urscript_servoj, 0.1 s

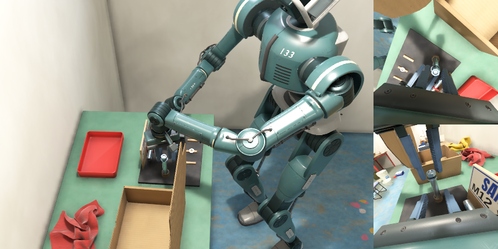R joints 17 27 -36 95 -107 30 -45, 512 -37 65, 54 77 -34, 82 -57 0, 40. L joints 71 4 -73 61 -113 94 133, 534 -7 116, -1 -1 -100, 98 -20 0, 29. Torso joints 431. Base. Camera 919 1006 1413, -29 -62 -73, -89 45 -2
servoj([0.2913, 0.4692, -0.6365, 1.6517, -1.8727, 0.5281, -0.7771]) # right
rq_move(162) # right
servoj([1.2422, 0.0611, -1.2792, 1.0731, -1.9743, 1.6339, 2.3207]) # left
rq_move(187) # left
set_torso([0.431])
set_base([0.000, 0.000, 0.0000])

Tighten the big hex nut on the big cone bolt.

servoj([1.2411, 0.0610, -1.2805, 1.0720, -1.9747, 1.6318, 2.3202]) # left
rq_move(254) # left
set_base([0.000, 0.000, 0.0001])
